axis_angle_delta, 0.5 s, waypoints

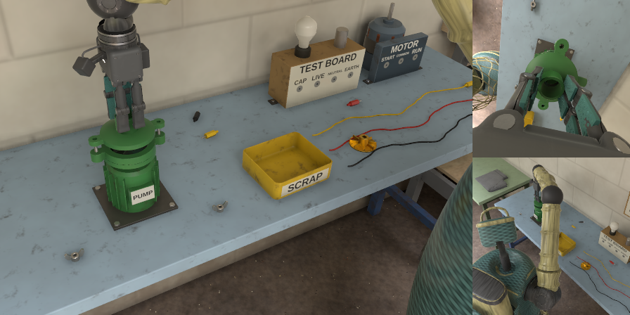R 745 220 996, 0 0 -100, 93 -36 0, 39. Camera 108 717 1519, 47 -63 -62, -78 -63 5

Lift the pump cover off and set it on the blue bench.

position: -0.8 -8.7 3.2; rotation: 0.07 0.02 -1.00 2.5; gripper: 3.0
